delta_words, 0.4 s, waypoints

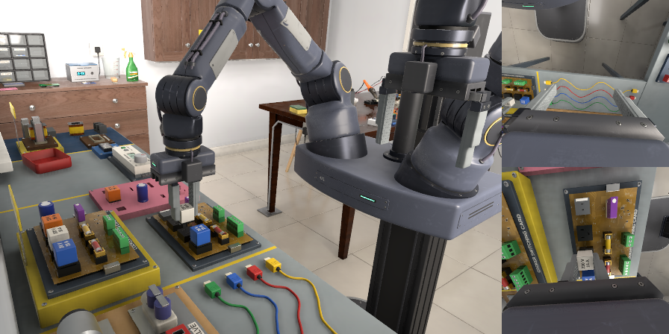R -118 343 671, -1 100 0, 81 0 58, 27. L 238 150 508, 0 100 0, 60 0 -80, 110. Base. Camera 414, 1 35 94, 100 -3 0

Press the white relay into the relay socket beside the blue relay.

R right 7 down 4 near 5 tipaway 0 close 27 L right 0 B500500500
